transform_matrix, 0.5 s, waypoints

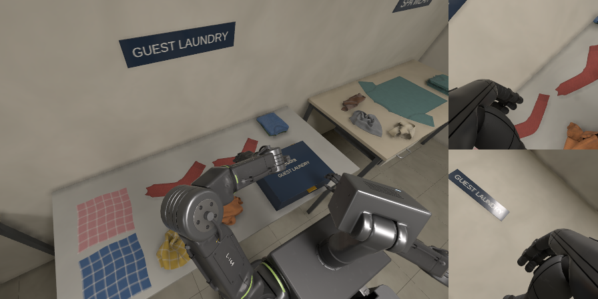R 276 -426 255, 90 7 -43, 43 -1 90, 39, tips 13 13 104, 17 65 105, 3 65 105, -11 66 102, -23 67 92. L 411 -9 472, 0 0 -100, -100 0 0, 81, tips 13 10 103, 18 -89 104, 3 -90 105, -11 -90 102, -24 -88 86. Base. Camera 86 314 1116, 54 -34 -77, -49 -87 5
right matrix: -0.063 0.432 0.900 0.276 0.997 -0.009 0.073 -0.426 0.040 0.902 -0.431 0.255; gripper: 0.039; thumb: 0.013 0.013 0.104; index: 0.017 0.065 0.105; middle: 0.003 0.065 0.105; ring: -0.011 0.066 0.102; little: -0.023 0.067 0.092
left matrix: 0.002 -1.000 -0.001 0.411 -1.000 -0.002 0.001 -0.009 -0.001 0.001 -1.000 0.472; gripper: 0.081; thumb: 0.013 0.010 0.103; index: 0.018 -0.089 0.104; middle: 0.003 -0.090 0.105; ring: -0.011 -0.090 0.102; little: -0.024 -0.088 0.086
base: 0.000 0.000 0.000

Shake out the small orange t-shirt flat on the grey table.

right matrix: -0.136 0.593 0.794 0.306 0.990 0.116 0.083 -0.441 -0.043 0.797 -0.603 0.256; little: -0.023 0.068 0.092
left matrix: 0.001 -1.000 -0.003 0.411 -1.000 -0.001 0.001 -0.009 -0.001 0.003 -1.000 0.472
